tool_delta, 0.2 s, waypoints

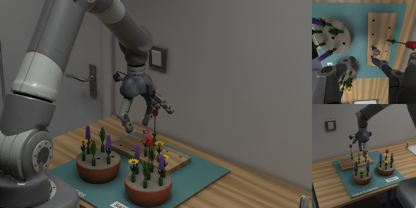R -41 662 1474, 3 100 4, 70 -5 71, 48, tips 0 -37 175, 30 124 158, 0 34 178, -30 124 157. Base. Camera 1724, 1 37 93, 100 -3 0

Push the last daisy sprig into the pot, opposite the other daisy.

R483519508499499517501t500500500i500501499m500500500r500500500 B500500500
